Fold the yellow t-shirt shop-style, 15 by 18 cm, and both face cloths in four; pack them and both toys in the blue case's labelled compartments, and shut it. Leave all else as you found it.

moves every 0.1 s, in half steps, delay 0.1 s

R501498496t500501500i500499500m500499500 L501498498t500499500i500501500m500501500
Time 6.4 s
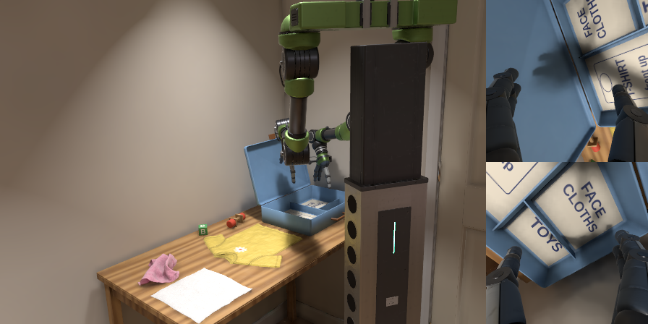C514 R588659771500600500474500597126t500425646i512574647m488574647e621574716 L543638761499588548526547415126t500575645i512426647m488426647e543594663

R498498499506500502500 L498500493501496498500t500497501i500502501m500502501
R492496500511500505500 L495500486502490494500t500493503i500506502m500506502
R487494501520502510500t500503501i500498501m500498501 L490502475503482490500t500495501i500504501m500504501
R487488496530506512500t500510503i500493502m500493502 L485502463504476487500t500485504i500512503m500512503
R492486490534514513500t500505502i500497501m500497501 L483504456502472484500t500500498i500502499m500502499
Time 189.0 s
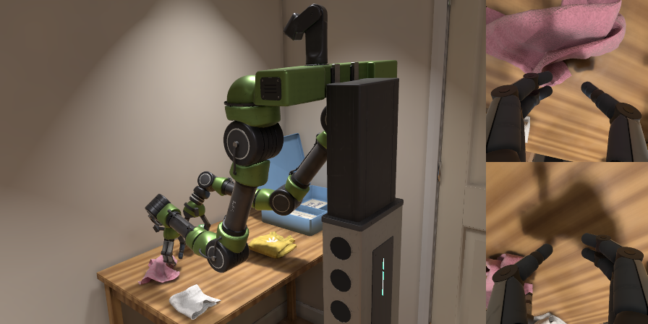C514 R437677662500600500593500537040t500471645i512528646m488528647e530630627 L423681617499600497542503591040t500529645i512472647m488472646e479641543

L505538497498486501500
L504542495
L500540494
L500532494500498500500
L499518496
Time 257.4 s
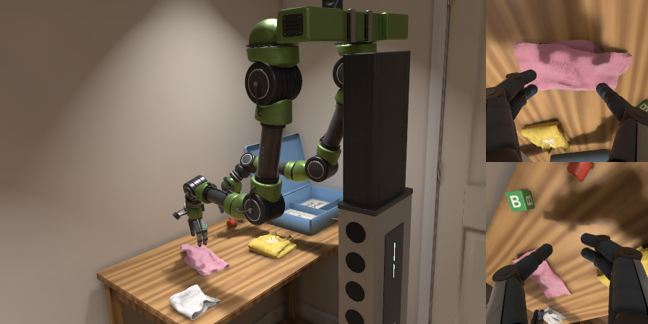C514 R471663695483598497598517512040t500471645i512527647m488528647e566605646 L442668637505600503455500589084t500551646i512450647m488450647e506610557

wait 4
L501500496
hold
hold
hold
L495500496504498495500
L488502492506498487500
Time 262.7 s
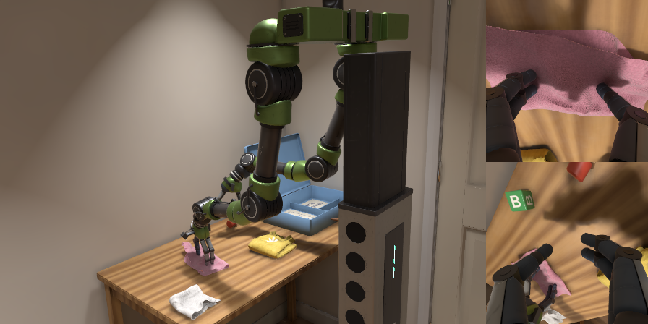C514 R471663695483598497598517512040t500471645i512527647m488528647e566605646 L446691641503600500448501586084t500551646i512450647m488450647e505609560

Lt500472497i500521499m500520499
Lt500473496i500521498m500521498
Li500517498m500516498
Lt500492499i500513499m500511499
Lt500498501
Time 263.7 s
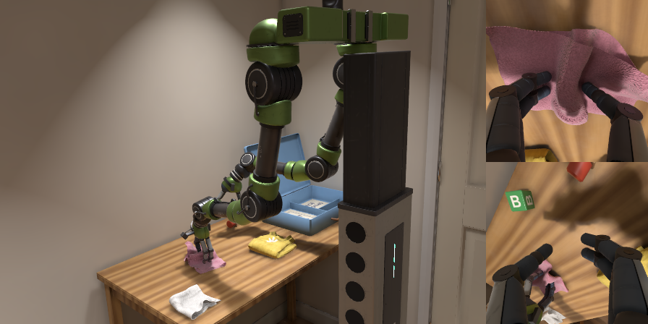C514 R471663695483598497598517512040t500471645i512527647m488528647e566605646 L446691641504600500448502586058t500537646i512463647m488462647e505609561

Lt500515499i500486499m500491499
Lt500511499i500494500m500497500
hold
Lt500493500i500505500m500505500
Lt500475499i500517500m500516499
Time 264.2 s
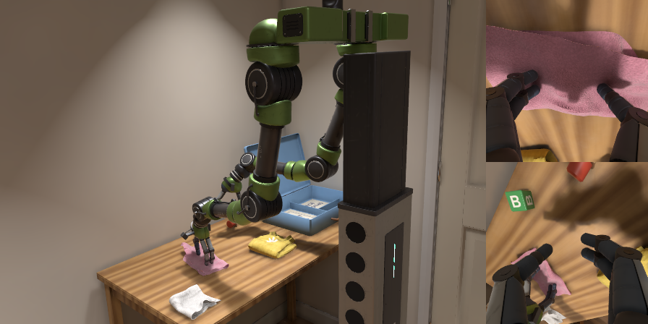C514 R471663695483598497598517512040t500471645i512527647m488528647e566605646 L446691640504600500448502586081t500551645i512453646m488455647e505609561

Lt500462493i500527497m500526496
Lt500462490i500530495m500528494
Lt500475492i500524495m500522495
Lt500490499i500514498m500513499
Lt500500503i500505500m500505501
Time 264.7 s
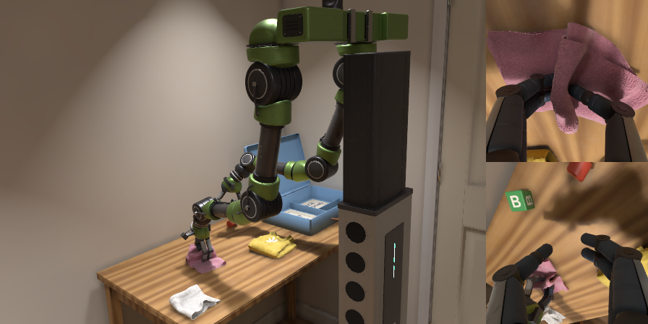C514 R471663695483598497598517512040t500471645i512527647m488528647e566605646 L446691640504600500448502586004t500508637i512486642m488487641e505609561

Lt500509506i500495503m500495503
Lt500521507i500483504m500483504
Lt500527506i500477504m500477504
Lt500522503i500481502m500480502
Lt500517501i500485501
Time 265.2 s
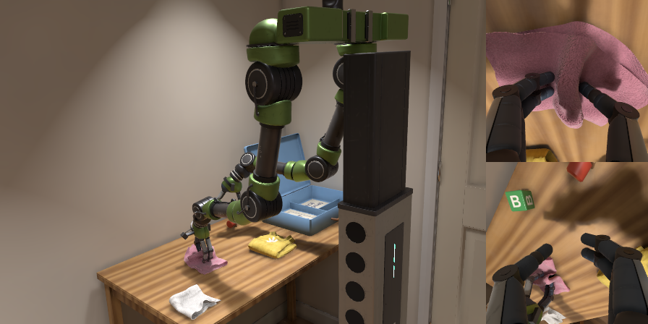C514 R471663695483598497598517512040t500471645i512527647m488528647e566605646 L446690641504600500448502586046t500532645i512468647m488468647e505609561

Lt500512500i500491500
Lt500509500i500497500m500498500
Lt500503500
Lt500487499i500509499m500509499
Lt500472494i500520496m500519496
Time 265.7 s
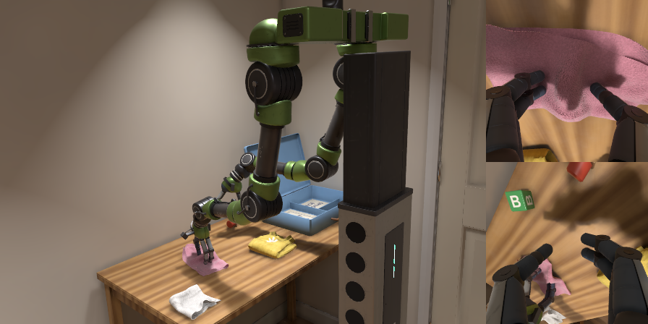C514 R471663695483598497598517512040t500471645i512527647m488528647e566605646 L446691641504600500448502586060t500540645i512463646m488464646e505609561

Lt500462488i500529493m500528493
Lt500470489i500524494m500524494
Lt500486496i500515497m500515497
Lt500498502i500506500m500506500
Lt500505505i500499502m500498502
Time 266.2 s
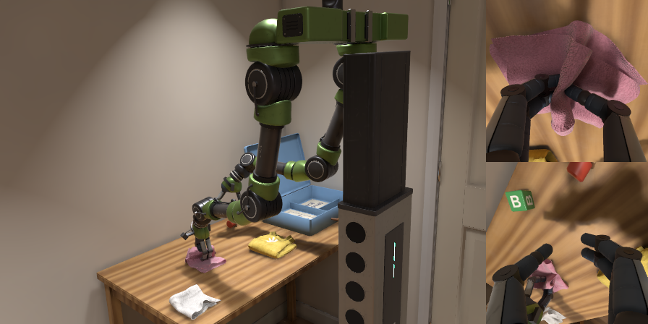C514 R471663695483598497598517512040t500471645i512527647m488528647e566605646 L446691640504600500448502586000t500506638i512489642m488490642e505609561

Lt500516507i500489504m500488504
Lt500523507i500482504m500482504
Lt500520505m500483503
Li500489502
L502502499t500508501i500493501
Lt500506501i500497501
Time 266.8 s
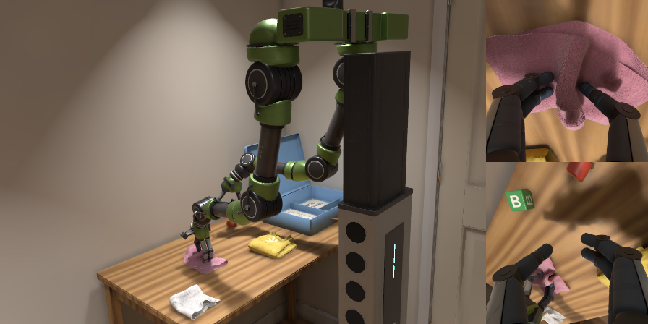C514 R471663695483598497598517512040t500471645i512527647m488528647e566605646 L446691641504600500448502586039t500528645i512472646m488472646e505609561

Lt500502500i500499500
Lt500492499i500507499m500506499
Lt500481495i500515497m500514497
Lt500472489i500522493m500521494
Lt500475489i500520493m500520494
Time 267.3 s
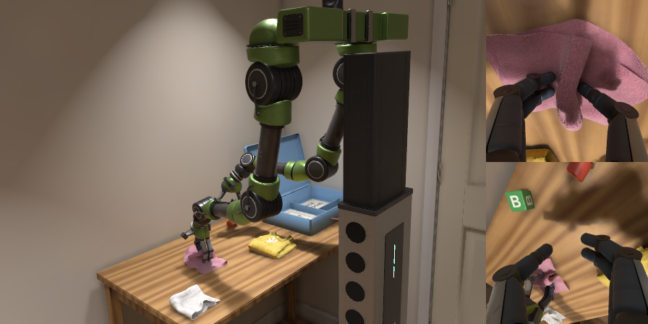C514 R471663695483598497598517512040t500471645i512527647m488528647e566605646 L446691641504600500448502586014t500513641i512483644m488483644e505609561

Lt500488496i500512497m500512497
Lt500498501i500504500m500504500
Lt500503504i500500502m500500502
Lt500510506i500494503m500494503
Lt500515506i500490503m500490503
Lt500514505i500490503m500490503
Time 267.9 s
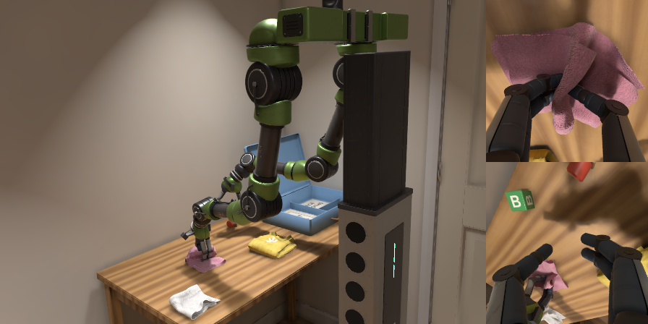C514 R471663695483598497598517512040t500471645i512527647m488528647e566605646 L446691641504600500448502586007t500511642i512487644m488487644e505609561

Li500491503
Lt500507502i500494502m500497501
Lt500503501i500498501
Lt500495499i500504499m500505499
Lt500488496i500510497m500510497
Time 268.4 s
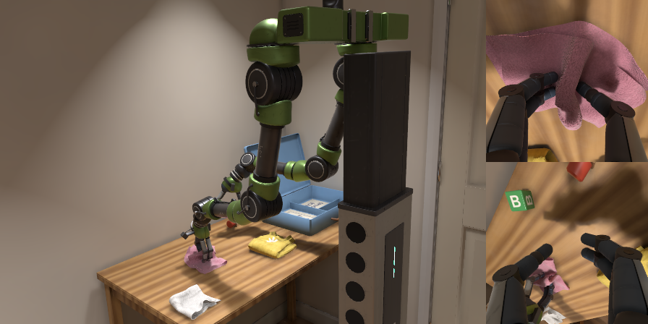C514 R471663695483598497598517512040t500471645i512527647m488528647e566605646 L446691641504600500448502586023t500520645i512480647m488480647e505609561

Lt500482493i500514495m500514495
Lt500487495i500511497m500510497
Lt500496499i500504499m500504499
Lt500501502i500500501m500500501
Lt500502502i500499501m500499501
Lt500500501i500501501m500501501
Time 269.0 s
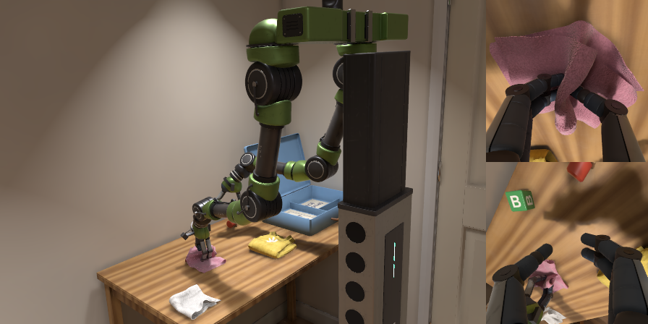C514 R471663695483598497598517512040t500471645i512527647m488528647e566605646 L446691641504600500448502586001t500508642i512490644m488490644e505609561

Lt500493497i500507498m500507498
Lt500486493i500512495m500512495
Lt500478487i500519491m500519491
L501500498t500477485i500519490m500520490
Lt500477485i500520490m500520490
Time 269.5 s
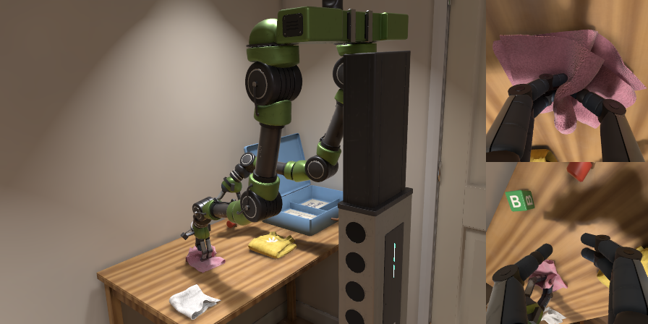C514 R471663695483598497598517512040t500471645i512527647m488528647e566605646 L446691641504600500448502586000t500506641i512493644m488492644e505609561

Lt500477485m500520490
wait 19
R508498500500496500500i500501500m500501500 L501476498501504502500
R516498502501492498500t500499500i500502500m500502500 L501452498501508502500
R528496505503488497500 L499428498501516504500
R534496505503484497500t500498500i500502500m500502500 L499420496501522504500
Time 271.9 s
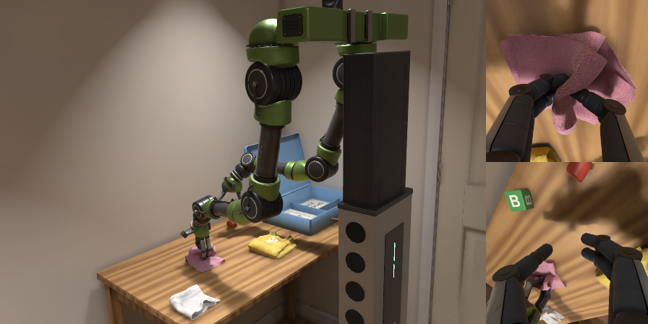C514 R472663696484599497598517514041t500471645i512529647m488529647e567606647 L446687640503600500451501587000t500506641i512493644m488492644e506610559

R539496509503484497500 L494424492501530502500
R539496509501482496500t500498500i500502500m500502500 L491434487501536502500
R539496509502482494500 L488446484499540502500m500520490
R537496508502482494500t500498500i500502500m500502500 L484454483499542502500
R537496508504482495500 L482460481500542500500
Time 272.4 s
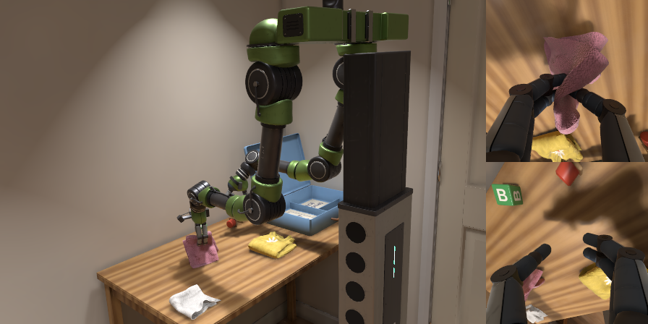C514 R480662698487599496595513527045t500468645i512531647m488531647e569606647 L444672638500600500473500596000t500506641i512493644m488492644e506610557

R539496509504482495500t500498500i500502500m500502500 L481466480500542500500
R539496509504482495500 L481472478500540500500
R539496509502482494500t500498500i500502500m500502500 L481478478499540502500
R539498509502480494500 L482484481500542500500
R539498509502480494500t500498500i500502500m500502500 L484488481500542500500
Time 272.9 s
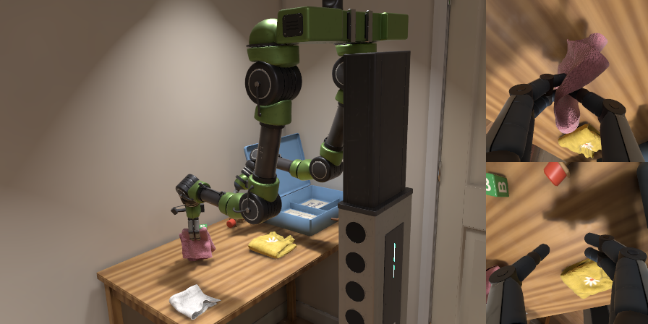C514 R488662700491600497591509540050t500466645i512533647m488533647e571606648 L440666634500600500504500600000t500506641i512493644m488492644e503609558

R539496509503482497500 L484490481500542500500t500477485
R539496509503482497500t500498500i500502500m500502500 L486492482500540500500
R540496507504482495500i500502500m500502500 L486492482498540499500
R540496507502482494500t500498500i500502500m500502500 L486492482498542499500
R539496509502482494500t500498500i500502500m500502500 L484492481500542500500
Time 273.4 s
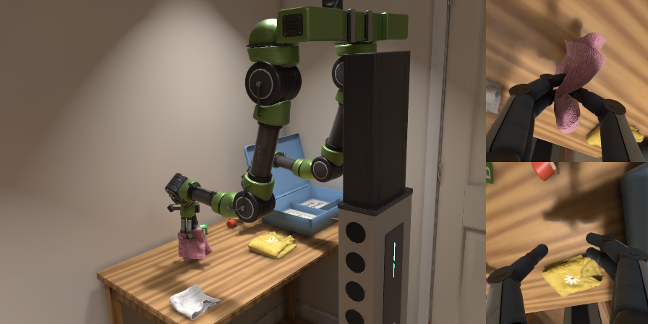C514 R496661702495600498585505553054t500464645i512535647m488535647e573607648 L436664630500600500534500594000t500506641i512493644m488492644e498608560

R539496509502482494500t500498500i500502500m500502500 L484494481500542500500m500520490
R539496509504482495500 L486496482500542500500
R537496508504482495500t500498500i500502500m500502500 L486496484500540500500
R531498507501484496500 L490498485500534500500
R524498504501488496500t500499500 L492498490500524500500
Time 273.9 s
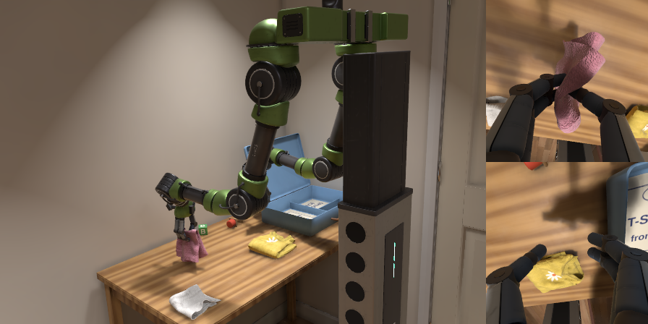C514 R505661704499600500577501564059t500461645i512537647m488537647e574607648 L433663627500600500562500579000t500506641i512493644m488492644e492606563

R514498502 L496498493498514499500
R508498500
hold
hold
hold
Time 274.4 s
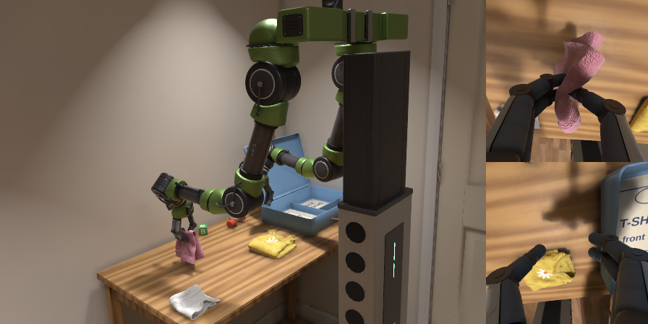C514 R507661705500600500575500567060t500461645i512538647m488538647e574607649 L432663626500600499568500573000t500506641i512493644m488492644e491606564

hold
L502498499502500501500
hold
hold
hold
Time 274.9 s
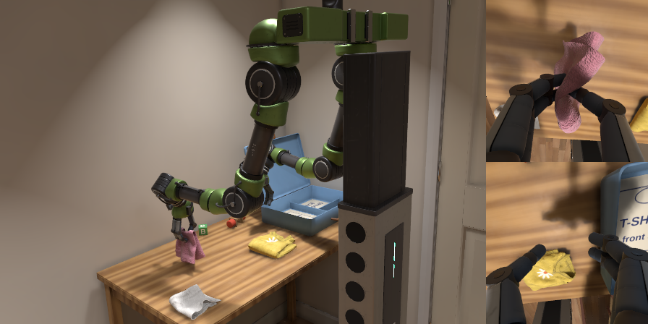C514 R507661705500600500575500567060t500461645i512538647m488538647e574607649 L432663626500600500568500573000t500506641i512493644m488492644e491606563

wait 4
L492498490495500505500
L483500479487500511500
L473500470478500519500
L472502467472500526500
L473502470471500529500
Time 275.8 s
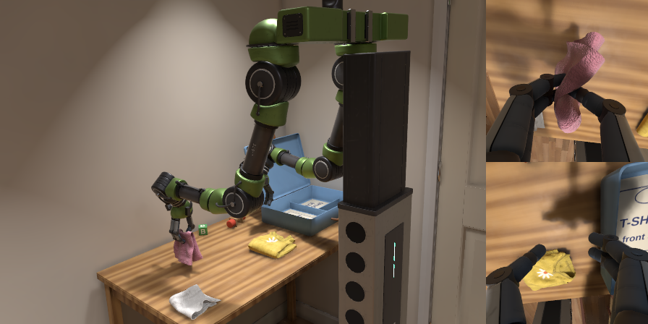C514 R507661705500600500575500567060t500461645i512538647m488538647e574607649 L428664622493599492568511573000t500506641i512493644m488492644e491606564

L480504476469500531500
L486506482469500531500
L493508488467500528500
L496510493469500529500
L499514498469500529500
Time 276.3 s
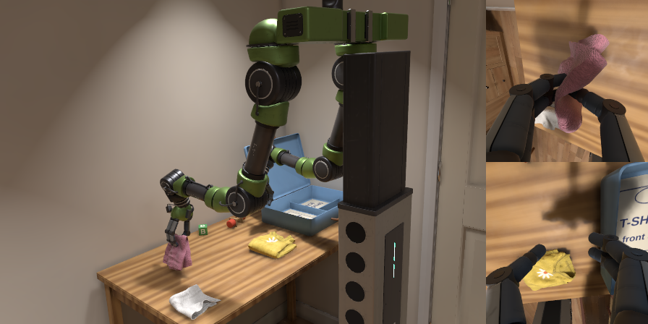C514 R507661705500600500575500567060t500461645i512538647m488538647e574607649 L424665617472591469562542567000t500506641i512493644m488492644e494606566

L507522504471502529500
L514532510472502527500
L517534515477500523500
L517532515483500516500
L511522511
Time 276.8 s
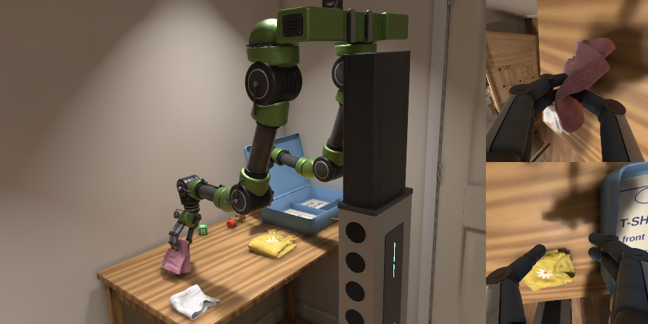C514 R507661705500600500575500567060t500461645i512538647m488538647e574607649 L425670619455575452552566555000t500506641i512493644m488492644e496606570

hold
hold
hold
hold
hold
hold
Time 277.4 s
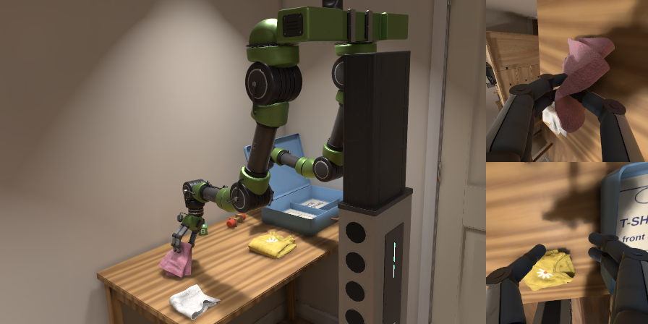C514 R507661705500600500575500567060t500461645i512538647m488538647e574607649 L426673620454573450550568553000t500506641i512493644m488492644e496606571

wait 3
L507504504
L512510509
L520518518
L527522524
L529522529
L533518532
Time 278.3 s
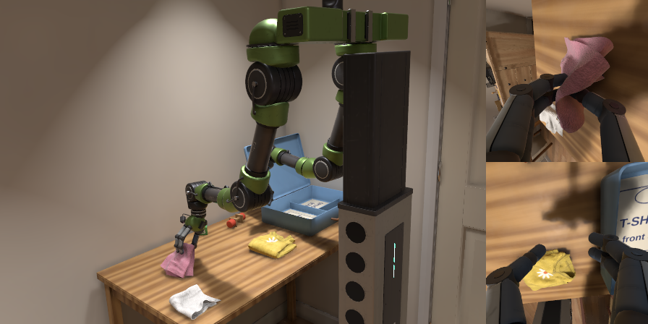C514 R507661705500600500575500567060t500461645i512538647m488538647e574607649 L429676623454573450550568553000t500506641i512493644m488492644e497605573

L532516534
L535514532
L535514532
L534514534
L532514534503500497500
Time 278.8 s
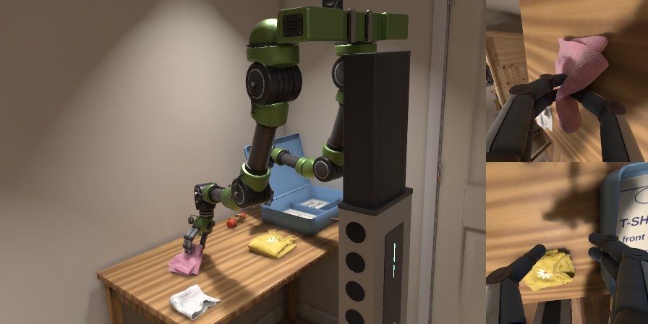C514 R507661705500600500575500567060t500461645i512538647m488538647e574607649 L436680631453573450550568553000t500506641i512493644m488492644e497603578

L532514534505500495500
L533514532508500494500
L535514532508500494500
L533512532508500494500
L533512532508500494500
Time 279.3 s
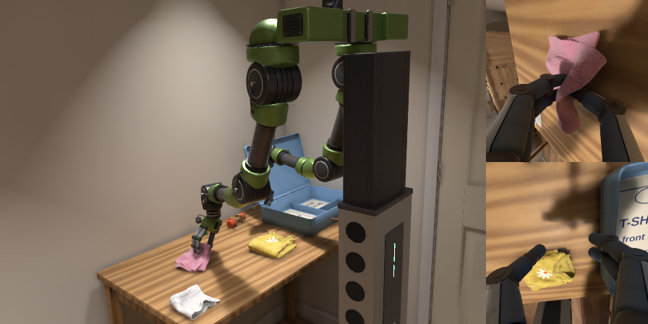C514 R507661705500600500575500567060t500461645i512538647m488538647e574607649 L443683638456576453552564556000t500506641i512493644m488492644e497602582

L533512532508500494500
L533512532508500492500
L533512532509500490500
L533512532511500491500
L535510532511500491500
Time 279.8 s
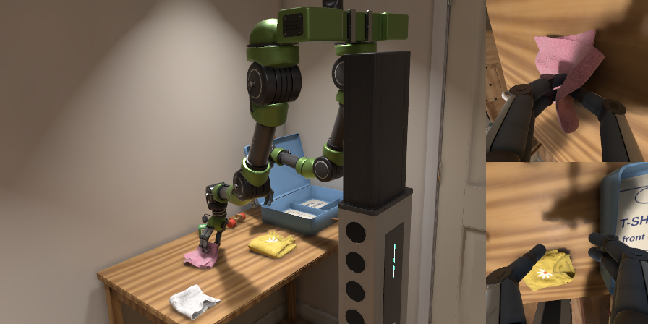C514 R507661705500600500575500567060t500461645i512538647m488538647e574607649 L450686646461581457556558559000t500506641i512493644m488492644e498600586

L533508532511500491500
L528506526508500492500
L519504520508500494500
L512502509
hold
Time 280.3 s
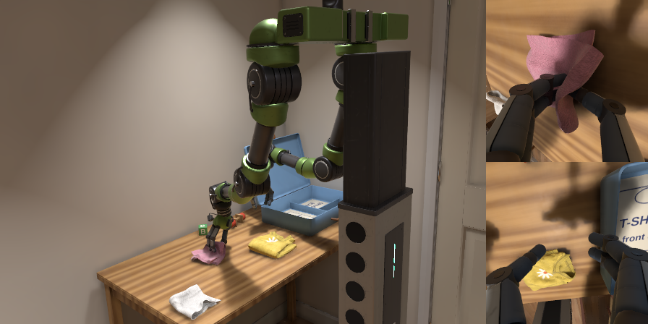C514 R507661705500600500575500567060t500461645i512538647m488538647e574607649 L456688652465586463559551563000t500506641i512493644m488492644e498599588

L502500499
hold
hold
L502498499505500495500
L504498501509500490500t500484492i500513494m500513494
L504498501514500487500t500502500i500498500m500499500
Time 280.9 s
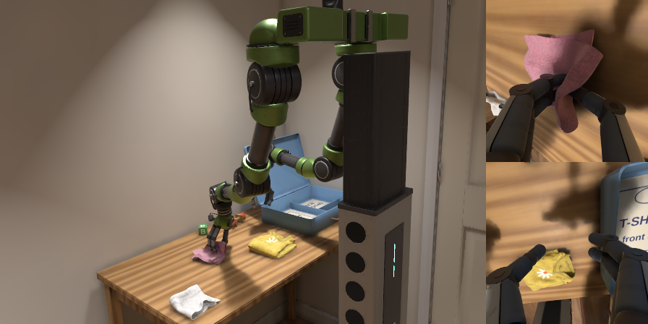C514 R507661705500600500575500567060t500461645i512538647m488538647e574607649 L457688653467587465560548564000t500506641i512493644m488492644e498600587

L505496504514500485500t500511504i500491502m500492502
L505496504514500485500t500519504i500483502m500484502
L505496504514500485500t500514504i500489502m500489502
L506496502516500488500t500513501i500488501m500488501
L505496504516500488500t500504501i500495501m500495501
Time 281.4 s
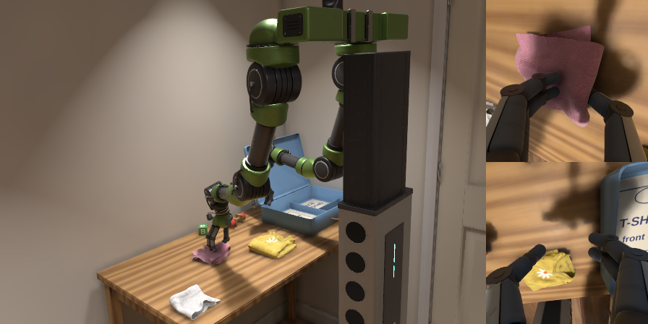C514 R507661705500600500575500567060t500461645i512538647m488538647e574607649 L458688654476594474564535568025t500522645i512480646m488480646e497602583

L505494504516500488500t500506500i500493500m500493500
L505494504514500485500i500496500m500496500
L506494502514500485500t500506500i500494500m500494500
L505494504514500485500t500503500i500497500m500497500
L505494504514500487500t500506500i500494500m500494500
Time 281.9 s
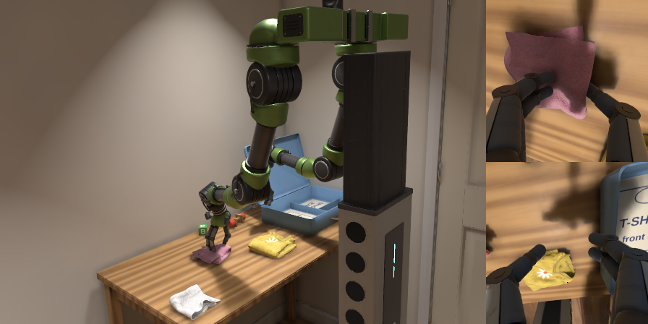C514 R507661705500600500575500567060t500461645i512538647m488538647e574607649 L460687655486598485567521571041t500530646i512472646m488472647e497603579

L505494504514500487500t500504500i500496500m500496500
L506496502t500504500i500496500m500496500
L506498502505500495500
L504498501
L504498501
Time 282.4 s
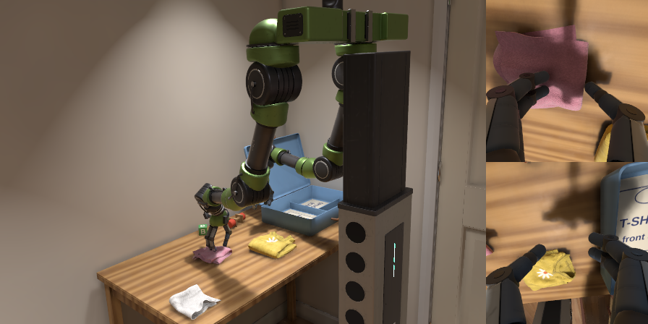C514 R507661705500600500575500567060t500461645i512538647m488538647e574607649 L461687657493599492568511573051t500535646i512467646m488467647e497603578

hold
hold
hold
R499498496t500501500i500499500m500499500 L502478499502500499500t500501500i500498500m500498500
R497498495t500505500i500497500m500496500 L504458499505500495500t500502500i500497500
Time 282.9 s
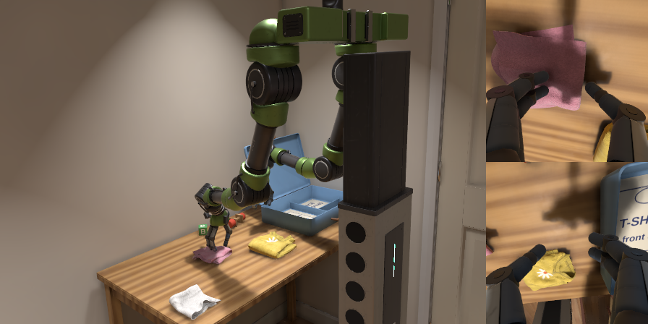C514 R507661705500600500575500567060t500461645i512538647m488538647e574607649 L461686657493599492568510573052t500535646i512466646m488466647e497603578

R492498490t500502500i500498500m500498500 L504442495507498496500m500498500
R490498485500498500500t500507499i500494499m500495499 L501438488507496496500
R483500479t500499500i500499500m500501500 L495446465505494497500
R480502476i500501500m500501500 L486452444502494499500
R473504472500498500500 L477462419502494501500
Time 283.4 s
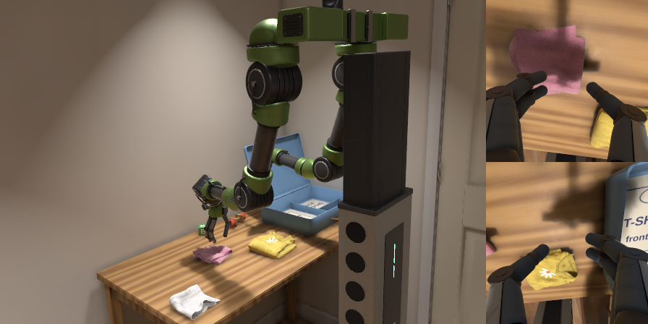C514 R504661702500600500574500567053t500464645i512534646m488535646e574607648 L460674653496600497566505575055t500537646i512464646m488465647e500607570

R472506467 L469466400501492502500
R466506464499496502500 L467474387501492502500
R467506462 L466478383501492502500
R465506461500496500500 L469486386499492502500
R465508461 L470490390499492502500
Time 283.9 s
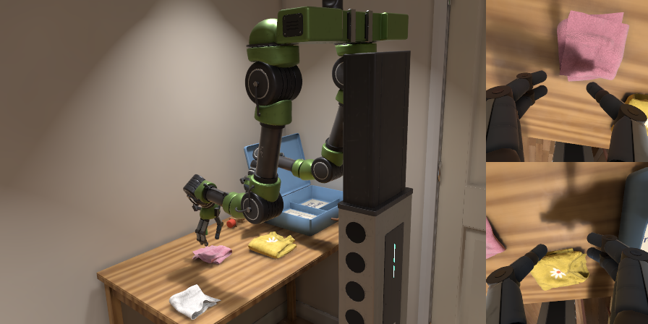C514 R497663694500600499573500569056t500463645i512536646m488536646e572607646 L453669630495600498562505579055t500537646i512464646m488465647e507610556

R461508460 L472496397499492504500
R462508458499498502500 L474500399501492504500
R458506457 L477502402499492504500
R457506453499496502500 L477502402499492504500
R455506452 L478502401498492506500
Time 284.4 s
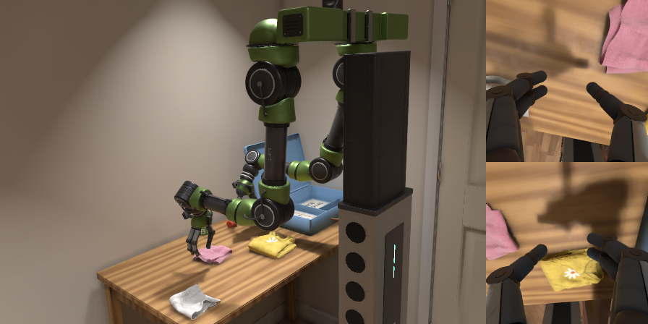C514 R488665686500600500571500570056t500463645i512536646m488536646e569607645 L447668608492600498557506582055t500537646i512464646m488465647e514611547

R456508450500496500500 L478504401500492506500
R454510450 L478504401500492506500
R452510447 L478504401501492504500
R452510449500498500500 L478506401499490504500
R454512450 L479506401499490504500
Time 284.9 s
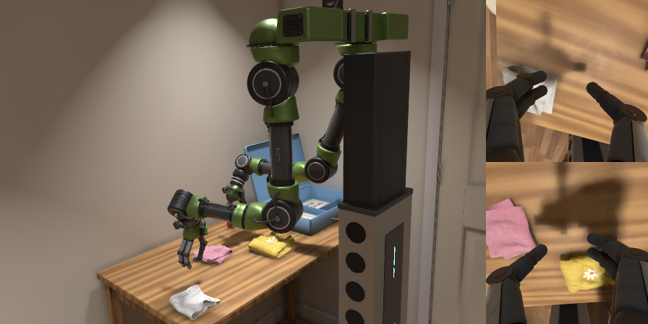C514 R478667675500600500570500571056t500463645i512536646m488536646e564605643 L442669587489599499551507586055t500537646i512464646m488465647e521611544

R457514453499496502500 L481508403498492506500
R459514453 L483508404498492506500
R462514456 L484510406
R466518459500498500500 L486512407501496504500
R468524464 L488522409501502502500
